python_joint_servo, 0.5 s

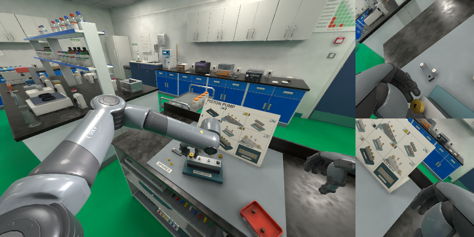R joints 51 103 -43 116 -95 59 -143, 515 -282 225, 0 0 -100, 100 0 0, 57, tips 17 10 124, 27 83 125, 6 84 125, -16 84 121. L joints 90 53 -93 110 81 -98 156, 552 146 107, -1 -11 -99, -16 -98 11, 31, tips 16 -22 123, 26 -70 124, 6 -68 124, -13 -41 63. Torso joints 606. Base. Camera 133 36 583, 78 34 -52, 40 -92 0
right.servo_j([0.892, 1.799, -0.746, 2.032, -1.652, 1.027, -2.504])
right.gripper.move(0.057)
right.move_thumb(0.017, 0.010, 0.124)
right.move_index(0.027, 0.083, 0.125)
right.move_middle(0.006, 0.084, 0.125)
right.move_ring(-0.016, 0.084, 0.121)
left.servo_j([1.577, 0.925, -1.630, 1.924, 1.412, -1.712, 2.716])
left.gripper.move(0.031)
left.move_thumb(0.016, -0.022, 0.123)
left.move_index(0.026, -0.070, 0.124)
left.move_middle(0.006, -0.068, 0.124)
left.move_ring(-0.013, -0.041, 0.063)
torso.move(0.606)
base.move(0.000, 0.000, 0.000)

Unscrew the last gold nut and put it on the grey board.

right.servo_j([0.892, 1.793, -0.747, 2.030, -1.658, 1.029, -2.500])
right.move_index(0.027, 0.084, 0.125)
right.move_middle(0.006, 0.083, 0.125)
left.servo_j([1.569, 1.187, -1.730, 2.185, 0.993, -1.258, 1.873])
left.gripper.move(0.028)
left.move_thumb(0.016, -0.024, 0.123)
left.move_index(0.026, -0.069, 0.125)
left.move_ring(-0.013, -0.041, 0.066)
torso.move(0.607)
base.move(0.000, 0.000, -0.001)
